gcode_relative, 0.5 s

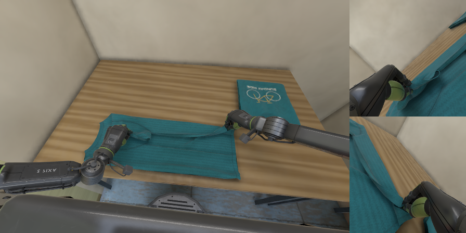R 475 -209 46, 14 10 -99, 82 54 17, 0, tips 14 43 124, 22 50 126, 3 50 126, -12 47 122, -28 49 110. L 384 243 60, 57 -1 -82, -82 14 -56, 0, tips 15 -41 125, 22 -54 127, 2 -49 125, -13 -47 121, -27 -49 109. Base. Head 6 54. Camera 94 7 629, 58 6 -81, 10 -100 0

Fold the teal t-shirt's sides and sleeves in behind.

T1 G91 G1 X0.0 Y0.9 Z-3.4 A0.0 B-0.1 C1.3 S0.0
T2 G91 G1 X-3.2 Y0.4 Z-8.9 A0.5 B-0.3 C-0.5 S0.0
